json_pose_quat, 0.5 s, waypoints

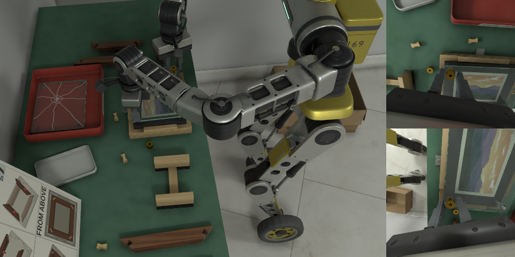R 426 -43 934, 0 0 -100, 92 40 0, 28. L 538 140 934, 0 -1 -100, -10 -100 1, 28. Base. Camera 424 892 1834, -4 -61 -80, -100 6 0
{"right": {"position": [0.426, -0.043, 0.934], "rotation": [0.001, -0.546, -0.837, 0.000], "gripper": 0.028}, "left": {"position": [0.538, 0.140, 0.934], "rotation": [0.003, 0.999, -0.049, 0.001], "gripper": 0.028}, "base": [0.000, 0.000, 0.000]}

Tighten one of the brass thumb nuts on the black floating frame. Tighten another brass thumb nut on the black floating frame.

{"right": {"position": [0.426, -0.044, 0.934], "rotation": [0.001, 0.012, -1.000, 0.001]}, "left": {"position": [0.539, 0.140, 0.934], "rotation": [0.001, 0.857, 0.516, 0.002]}, "base": [0.000, 0.000, 0.001]}
